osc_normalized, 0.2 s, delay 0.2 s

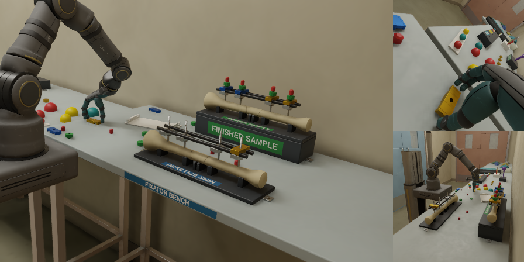R 420 155 19, 0 0 -100, -18 98 0, 59, tips 12 3 105, 20 75 105, 5 75 105. Base. Camera -409 -929 423, 76 57 -31, 62 -78 7

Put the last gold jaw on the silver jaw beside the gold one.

[0.000, 0.000, 0.000, 0.000, 0.000, 0.000, -0.13, 0.000, 0.008, 0.000, 0.000, -0.018, 0.000, 0.006, -0.017, 0.000, 0.000, 0.000, 0.000]
